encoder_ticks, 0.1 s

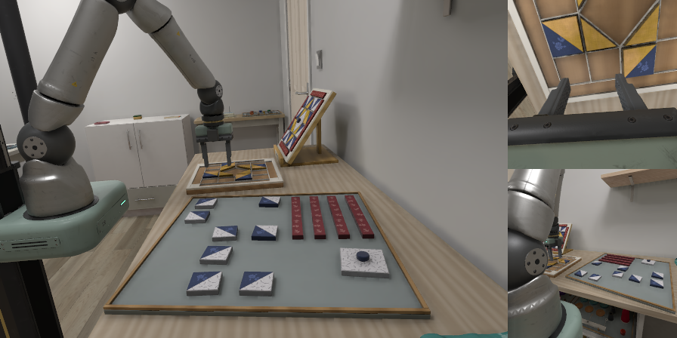R joints -3 28 37 117 -24 43 -31, 412 244 80, 0 0 -100, 100 -8 0, 62. Torso joints 471. Base. Camera 502 -781 337, 2 96 -27, 100 -4 -7
2014,2362,2464,3379,1774,2533,1693,62,471,0,0,2048

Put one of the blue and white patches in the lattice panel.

2102,2316,2475,3450,1792,2504,1631,62,471,0,0,2048
